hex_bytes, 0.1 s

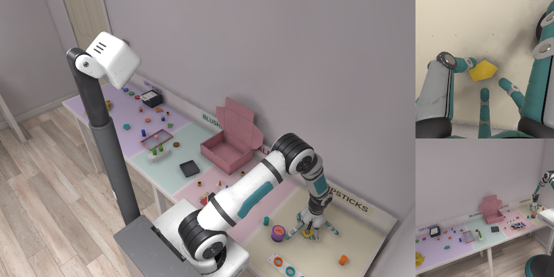R 432 1175 729, 0 100 0, -9 0 100, 55, tips 0 -36 146, 113 -37 129, 21 28 146, -20 28 147, -113 -37 129. Base. Camera 1213, -2 65 76, 100 2 0

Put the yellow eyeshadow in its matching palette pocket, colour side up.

7FD7FD84E800800800A77800800800800800800800800800800800800800800800800800800
